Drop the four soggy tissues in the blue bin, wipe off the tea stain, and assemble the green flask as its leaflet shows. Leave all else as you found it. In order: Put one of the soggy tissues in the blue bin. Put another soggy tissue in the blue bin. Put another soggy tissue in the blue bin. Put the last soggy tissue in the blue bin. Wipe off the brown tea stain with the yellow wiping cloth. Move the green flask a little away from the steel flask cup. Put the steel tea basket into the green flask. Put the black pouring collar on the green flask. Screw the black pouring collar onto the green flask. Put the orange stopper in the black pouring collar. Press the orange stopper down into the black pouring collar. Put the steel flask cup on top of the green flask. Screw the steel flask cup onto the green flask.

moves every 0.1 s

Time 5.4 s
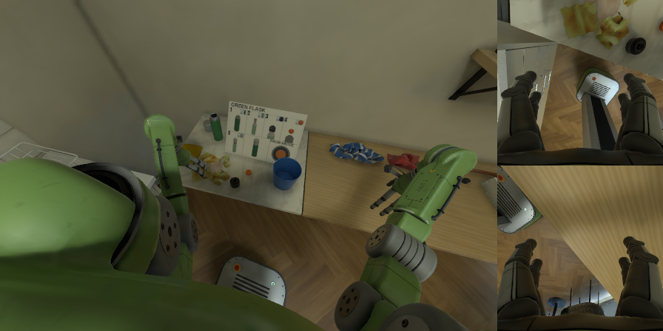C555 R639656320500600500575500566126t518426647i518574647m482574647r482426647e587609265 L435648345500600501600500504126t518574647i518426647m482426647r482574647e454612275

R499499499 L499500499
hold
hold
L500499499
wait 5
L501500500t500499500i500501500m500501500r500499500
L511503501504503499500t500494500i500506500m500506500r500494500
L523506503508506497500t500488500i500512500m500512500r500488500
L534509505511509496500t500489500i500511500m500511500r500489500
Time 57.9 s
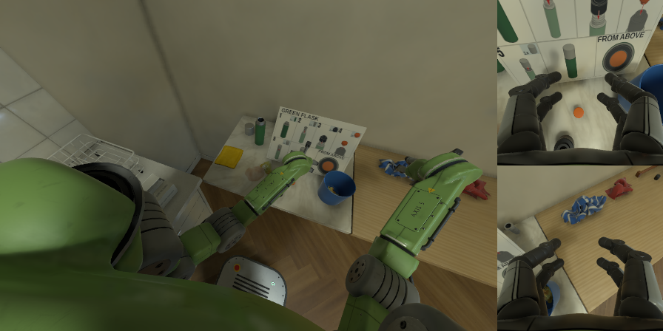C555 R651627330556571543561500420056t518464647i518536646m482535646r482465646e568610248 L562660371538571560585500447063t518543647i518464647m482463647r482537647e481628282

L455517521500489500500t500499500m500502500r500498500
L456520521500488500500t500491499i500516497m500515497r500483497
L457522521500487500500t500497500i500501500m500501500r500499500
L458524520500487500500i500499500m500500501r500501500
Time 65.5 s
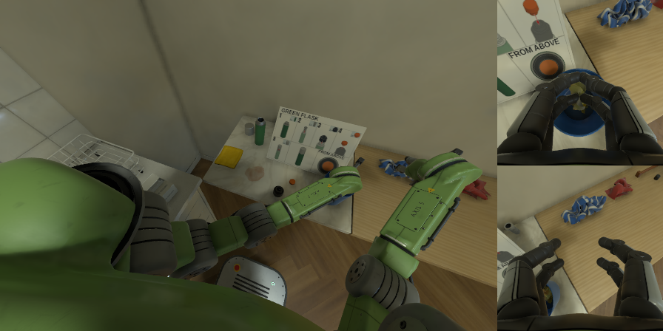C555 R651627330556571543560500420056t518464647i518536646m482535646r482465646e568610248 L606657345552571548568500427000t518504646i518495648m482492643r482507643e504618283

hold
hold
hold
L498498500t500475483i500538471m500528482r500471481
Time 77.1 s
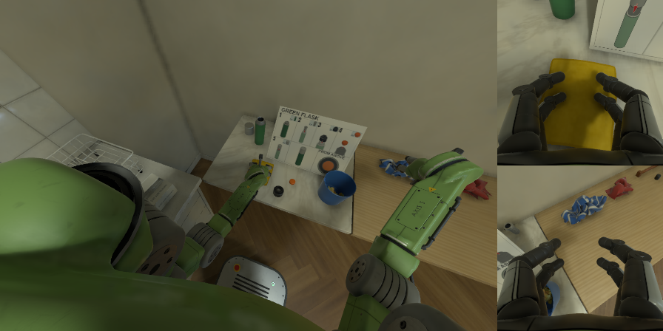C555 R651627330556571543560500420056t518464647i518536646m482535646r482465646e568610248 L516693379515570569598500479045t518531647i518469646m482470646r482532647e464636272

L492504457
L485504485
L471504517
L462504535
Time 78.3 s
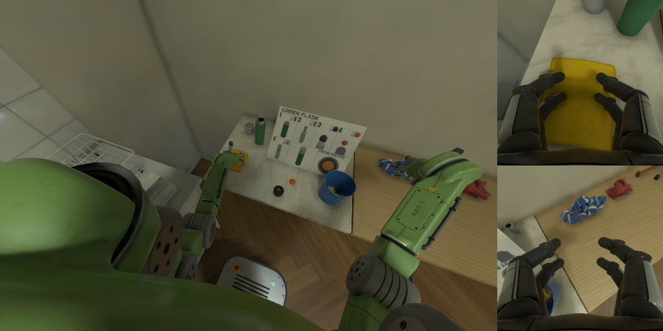C555 R651627330556571543561500420056t518464647i518536646m482535646r482465646e569610249 L478693405516570569598500478045t518531647i518469646m482470646r482532646e460635286

L477504518r500498501
L487504508
hold
Lr500498500
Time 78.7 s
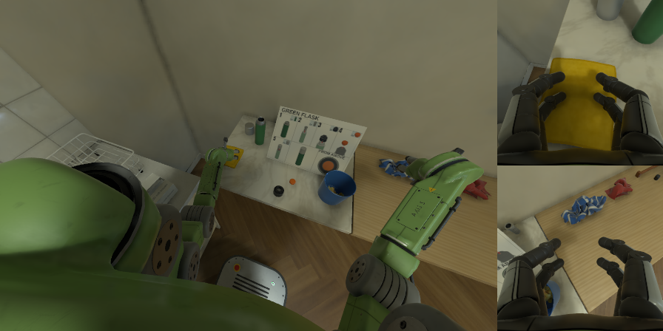C555 R651627330556571543560500420056t518464647i518536646m482535646r482465646e569610249 L473693410515570570598500479045t518531647i518469646m482469647r482531647e459634291

hold
L498503498m500496500
L498495498
L498484499t500502500i500497500m500494500r500501499
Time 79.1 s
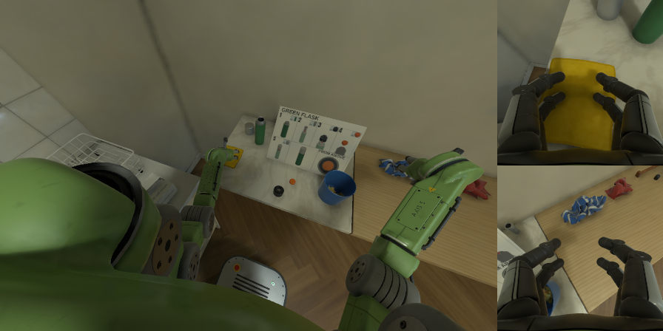C555 R651627330556571543560500420056t518464647i518536646m482535646r482465646e569610249 L473692409515571569598500479045t518531647i518469646m482467647r482530647e459634290

L501473500t500508500i500492500m500489499r500509499
L505466500500501500500t500513500i500487500m500489499r500515500
L514464501500503500500t500515500i500485500m500488499r500517500
L522461503500505500500i500489500
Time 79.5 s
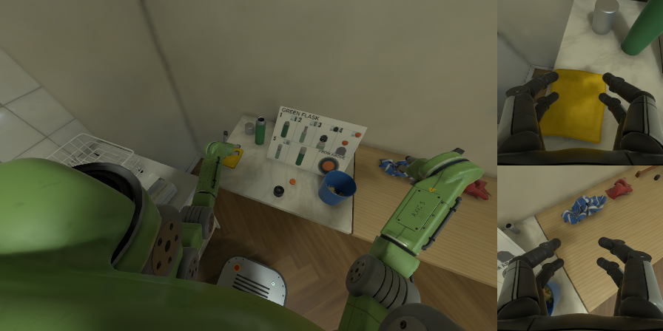C555 R651626330556571543560500420056t518464647i518536646m482535646r482465646e569610248 L475680409516571569597500477070t518544647i518457647m482455646r482543647e460631289

L530460504500507500500m500496500
L534459505500508500500t500502500
L536460505499508499500
L535460505499508499500
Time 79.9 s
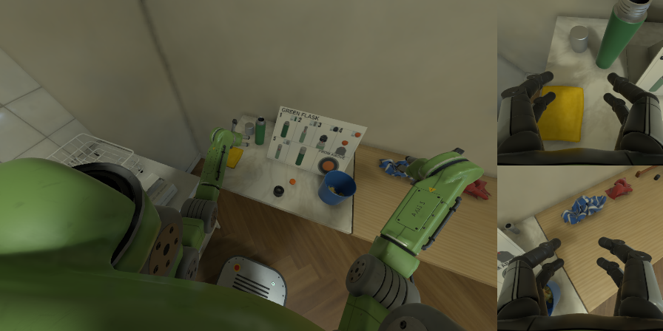C555 R651627330556571543560500420056t518464647i518536646m482535646r482465646e569610248 L489664411523571567594500467081t518549647i518452647m482451646r482548646e463626293

L535461508500508500500
L536464513500508500500
L536469521500507500500
L534475529500505500500
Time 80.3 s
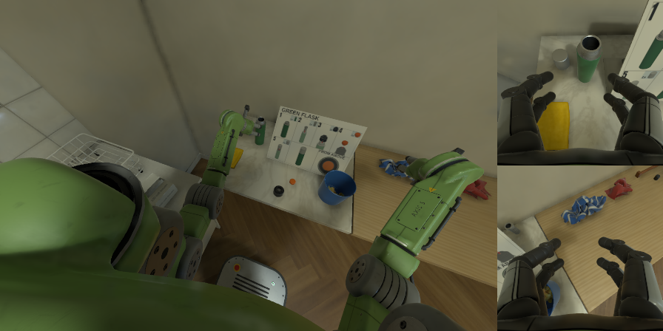C555 R651626330556571543560500420056t518464647i518536646m482535646r482465646e569610248 L504649417530571564590500457081t518549647i518452647m482451646r482549646e468619303

L531482534500503499500
L526489535500502499500
L518494528
L510497520
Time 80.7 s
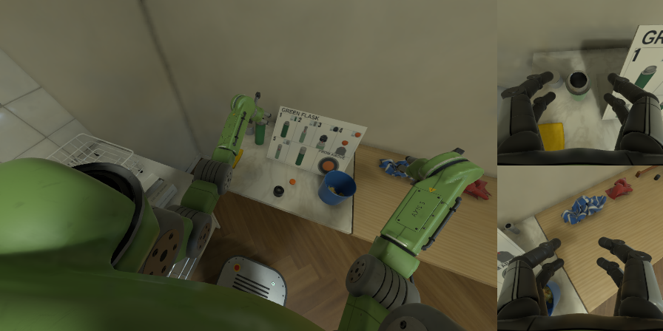C555 R651627330556571543560500420056t518464647i518536646m482535646r482465646e568610248 L516644431532571562589500454081t518549647i518452647m482451646r482549646e474608317

L504499509
hold
hold
hold
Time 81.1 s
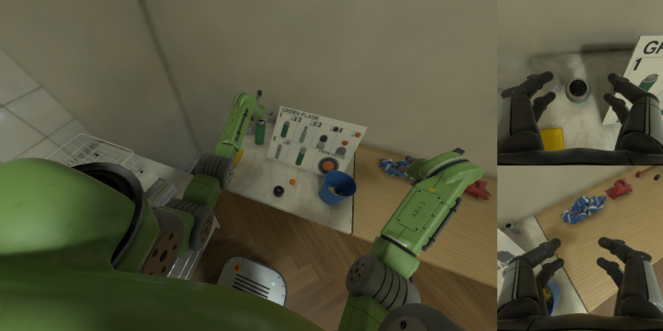C555 R651626329556571543560500420056t518464647i518536646m482535646r482465646e568610248 L517644433533571563589500454081t518549647i518452647m482451646r482549646e475607320

hold
hold
L499500500
L498500500
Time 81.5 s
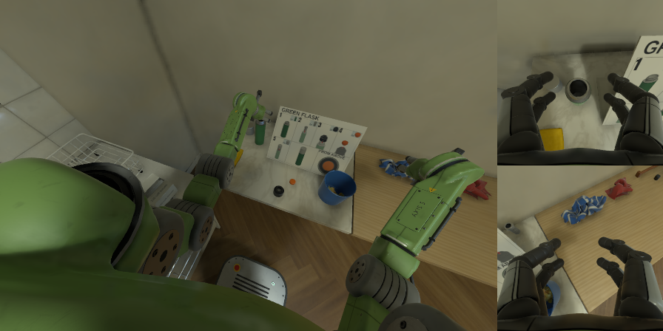C555 R651627330556571543560500420056t518464647i518536646m482535646r482465646e568610248 L517644433533571563589500454081t518549647i518452647m482451646r482549646e475607320

L498500499
hold
hold
hold
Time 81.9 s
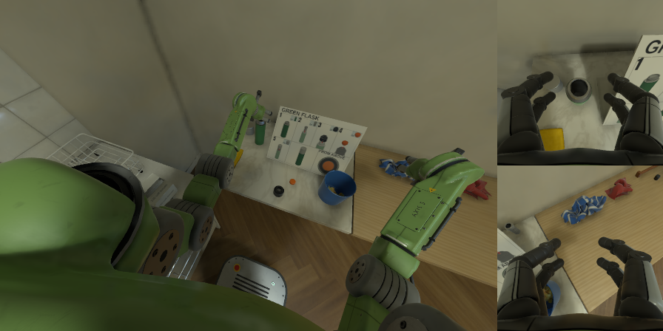C555 R651627330556571543560500420056t518464647i518536646m482535646r482465646e568610248 L517644434533571563589500454081t518549647i518452647m482451646r482549646e475607320

L501506502
L501512506
L501517505
L500518502
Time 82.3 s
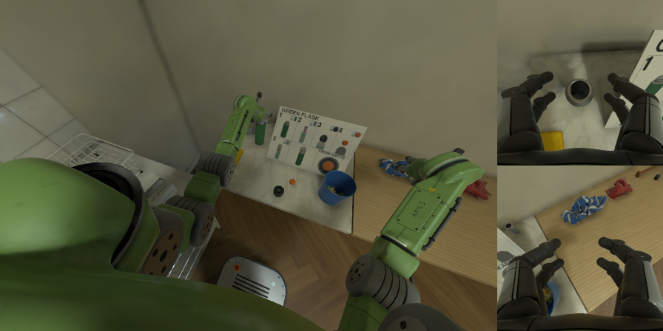C555 R651627330556571543560500420056t518464647i518536646m482535646r482465646e568610248 L517649436532571563589500454081t518549647i518452647m482451646r482549646e475607322

L500519499
L499517499
L499518498
L499518499t500496500i500503500m500503500r500497500
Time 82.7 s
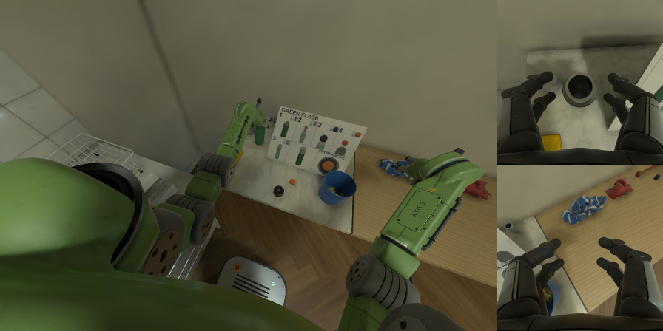C555 R651627330556571543560500420056t518464647i518536646m482535646r482465646e568610248 L517657436533571563589500454081t518549647i518452647m482451646r482549646e475609322

L500516499t500491500i500508500m500509500r500491500
L499514499t500488500i500512500m500512500r500488500
L499508498t500490500i500512500m500512500r500488500
Lt500490500i500511500m500512500r500489500
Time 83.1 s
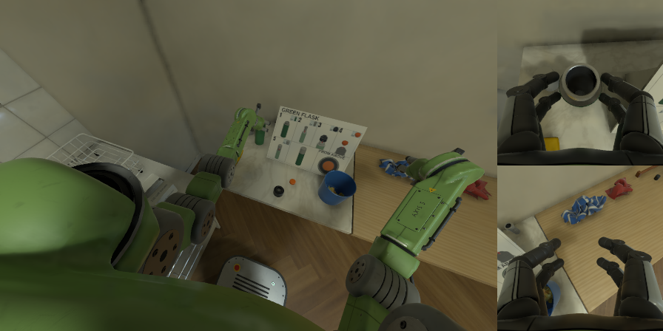C555 R651627329556571543560500420056t518464647i518536646m482535646r482465646e568610248 L517663436532571563589500454059t518537647i518462647m482462646r482538646e475610322

Lt500496499i500507499m500507499r500493499
Lt500485496i500522495m500521495r500478495
Lt500473491i500538486m500538486r500462486
Lt500466487i500546478m500546478r500453478
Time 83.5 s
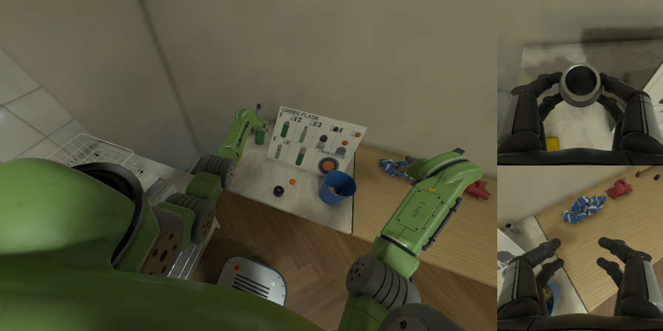C555 R651627329556571543560500420056t518464647i518536646m482535646r482465646e568610248 L517663436532571563589500454048t519532646i518468646m482468646r482532646e475610322

L500497499t500468487i500544479m500545479r500454479
Lt500470489i500541482m500542482r500458482
L500497499t500473490i500538484m500539484r500460483
Lt499475492i500537486m500537486r500462485
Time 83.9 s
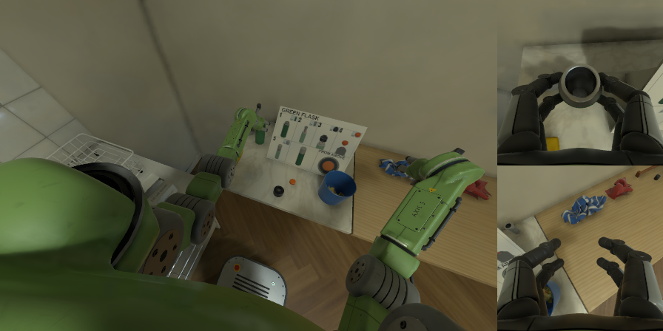C555 R651627329556571543560500420056t518464647i518536646m482535646r482465646e568610248 L517663435532571563589500454046t519531646i518469646m482469646r482532646e475610322

Li500535487m500536487r500464486
Lt499476492m500535487
Li500534488r500465487
Lt500477493
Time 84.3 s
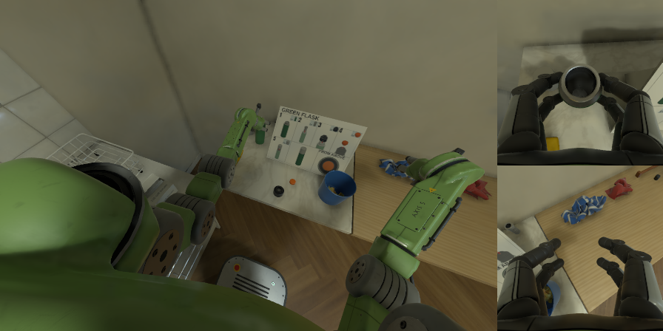C555 R651627329556571543560500420056t518464647i518536646m482535646r482465646e568610248 L517662436532571563589500454046t519531646i518469646m482468646r482532646e475610322

hold
hold
hold
hold
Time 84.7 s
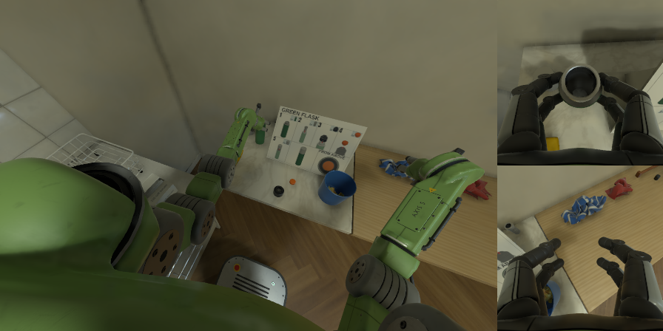C555 R651627329556571543560500420056t518464647i518536646m482535646r482465646e568610248 L517662436532571563589500454047t519531646i518469646m482468646r482532646e475610322

hold
Lm500534488
hold
hold
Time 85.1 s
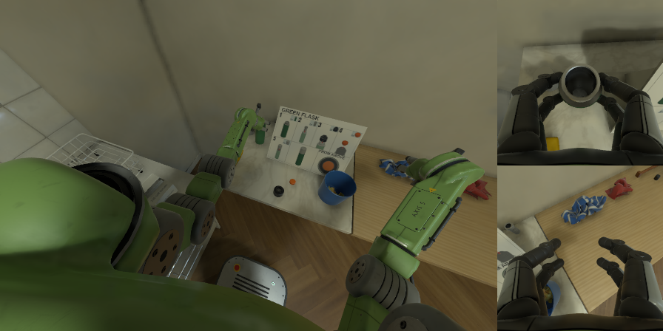C555 R651627329556571543560500420056t518464647i518536646m482535646r482465646e568610248 L517662436532571563589500454047t519531646i518469646m482468646r482532646e475610322

L499493498
L498483497
L493476491
L485476481
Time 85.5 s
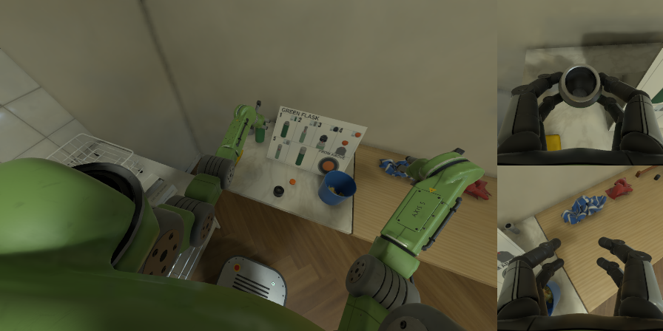C555 R651627329556571543560500420056t518464647i518536646m482535646r482465646e568610248 L516657434533571563589500454047t519531646i518469646m482468646r482532646e474610320

L477486472
L472495467
L475505470
L483512479
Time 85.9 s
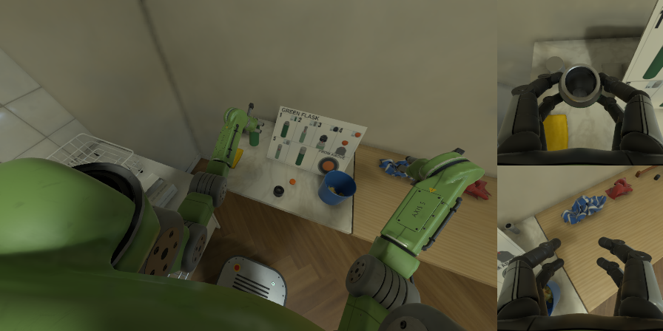C555 R651626330556571543560500420056t518464647i518536646m482535646r482465646e569610248 L507654423532570563589500454047t519531646i518469646m482468646r482532646e469617308

L491515489
L497516495
L499513499
L499510499
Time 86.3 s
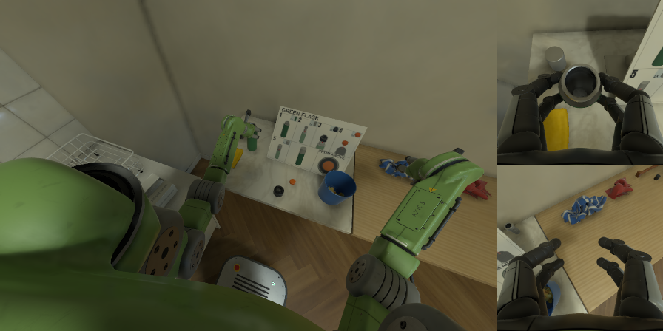C555 R651627330556571543560500420056t518464647i518536646m482535646r482465646e568610248 L505661420533571563589500454047t519531646i518469646m482468646r482532646e467620305

L499505498
hold
hold
hold
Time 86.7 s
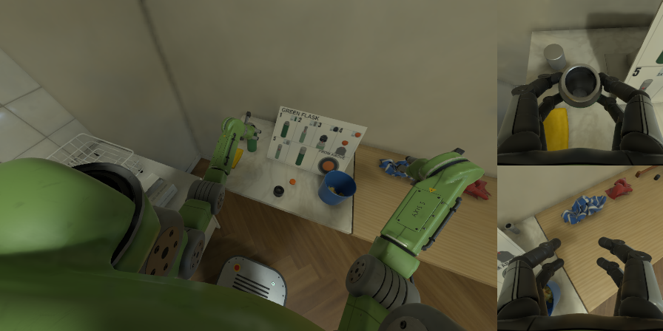C555 R651626330556571543560500420056t518464647i518536646m482535646r482465646e569610248 L505663420533571563589500454047t519531646i518469646m482468646r482532646e467621305

hold
L500500500t500488498i500518496m500518496r500482496
Lt500500501i500501500m500501500r500499500
L499499499t500501500i500499500m500499500r500501500
